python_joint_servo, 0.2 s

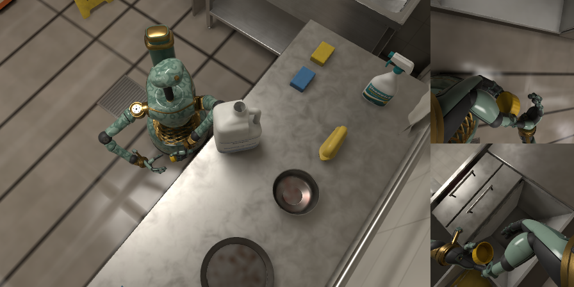R joints 75 62 52 108 -121 63 92, 338 -89 353, -18 95 26, 98 13 17, 72, tips 13 -3 105, 17 81 106, 3 81 105. L joints 149 19 35 134 -39 -3 150, 329 -24 372, 17 -95 -26, -13 -28 95, 39, tips 12 -13 104, 17 -66 105, 3 -65 105. Torso joints 43. Camera 994 134 2188, -37 4 -93, 13 99 -1
right.servo_j([1.315, 1.081, 0.908, 1.878, -2.111, 1.093, 1.613])
right.gripper.move(0.072)
right.move_thumb(0.013, -0.003, 0.105)
right.move_index(0.017, 0.081, 0.106)
right.move_middle(0.003, 0.081, 0.105)
left.servo_j([2.592, 0.332, 0.610, 2.331, -0.688, -0.047, 2.614])
left.gripper.move(0.039)
left.move_thumb(0.012, -0.013, 0.104)
left.move_index(0.017, -0.066, 0.105)
left.move_middle(0.003, -0.065, 0.105)
torso.move(0.043)

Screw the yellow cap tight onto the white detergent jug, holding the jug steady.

right.servo_j([1.297, 1.065, 0.906, 1.852, -2.112, 1.111, 1.610])
right.gripper.move(0.071)
right.move_middle(0.003, 0.081, 0.106)
left.servo_j([2.581, 0.313, 0.596, 2.337, -0.742, -0.015, 2.663])
left.gripper.move(0.024)
left.move_thumb(0.015, -0.045, 0.094)
left.move_index(0.017, -0.044, 0.100)
left.move_middle(0.003, -0.054, 0.103)
torso.move(0.068)
